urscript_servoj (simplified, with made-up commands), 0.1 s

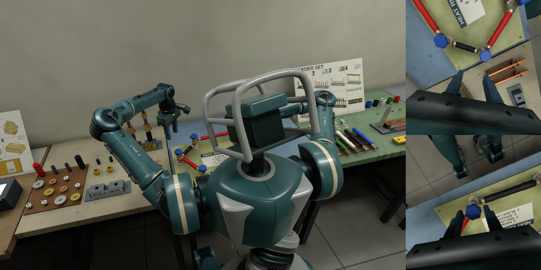R joints 103 36 -90 131 -77 89 -74, 298 -93 95, 0 0 -100, 18 98 0, 45. L joints 130 34 -125 92 123 -81 94, 484 192 162, 0 1 -100, -75 66 1, 45. Torso joints 269. Base. Camera -394 220 822, 77 -15 -62, -23 -97 -6
right: servoj([1.8054, 0.6224, -1.5720, 2.2889, -1.3407, 1.5512, -1.2970])
right: rq_move(150)
left: servoj([2.2722, 0.5897, -2.1832, 1.5979, 2.1386, -1.4181, 1.6343])
left: rq_move(151)
set_torso([0.269])
set_base([0.000, 0.000, 0.0000])

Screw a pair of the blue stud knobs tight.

right: servoj([1.7730, 0.6217, -1.5404, 2.2867, -1.3537, 1.5768, -1.7552])
left: servoj([2.2003, 0.4212, -2.1892, 1.4831, 2.1803, -1.3402, 1.9587])
set_base([0.000, 0.000, 0.0002])
